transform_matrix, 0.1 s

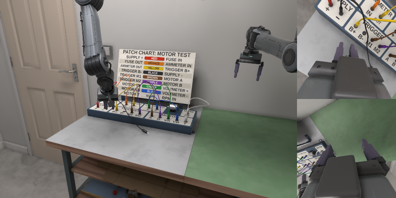R 369 -78 1121, 1 2 -100, 1 -100 -2, 94. L -48 497 972, 41 33 -85, 63 -78 0, 22. Base. Camera -732 -156 1353, 80 49 -34, 52 -85 1
right matrix: 1.000 0.014 0.005 0.369 0.014 -1.000 0.022 -0.078 0.005 -0.022 -1.000 1.121; gripper: 0.094
left matrix: 0.661 0.632 0.405 -0.048 0.539 -0.775 0.329 0.497 0.522 0.001 -0.853 0.972; gripper: 0.022
base: 0.000 0.000 0.000

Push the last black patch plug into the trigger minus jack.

right matrix: 1.000 0.014 0.005 0.369 0.014 -1.000 0.021 -0.078 0.005 -0.021 -1.000 1.121
left matrix: 0.643 0.724 0.251 -0.045 0.677 -0.690 0.255 0.459 0.358 0.005 -0.934 0.974
